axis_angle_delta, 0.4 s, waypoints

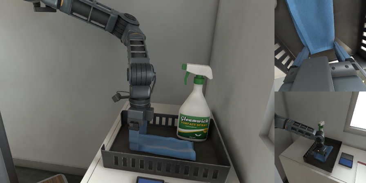R 500 -477 23, -3 -3 -100, -79 -61 4, 88. Camera 167 -933 410, 54 76 -36, 82 -57 2

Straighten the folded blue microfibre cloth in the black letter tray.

position: 0.2 0.2 -0.1; rotation: -0.78 0.63 0.07 0.7
